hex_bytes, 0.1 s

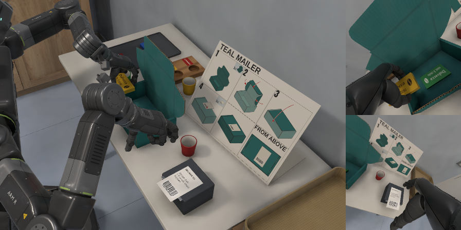R -49 725 640, 0 100 0, 94 0 34, 96, tips 15 -12 123, 24 105 124, 6 106 125, -10 40 67, -21 39 60. L -165 859 1038, 0 100 0, -88 0 -47, 44, tips 15 -18 124, 23 -77 125, 6 -77 125, -10 -42 56, -22 -41 51. Base. Camera 974, 1 70 72, 100 -1 0

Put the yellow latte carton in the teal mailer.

7FA7FE80180080080000080080080080080080080080080080080080080080080093C7CA8537F88167EAB27800800800800800800800800800800800800800800800800800800
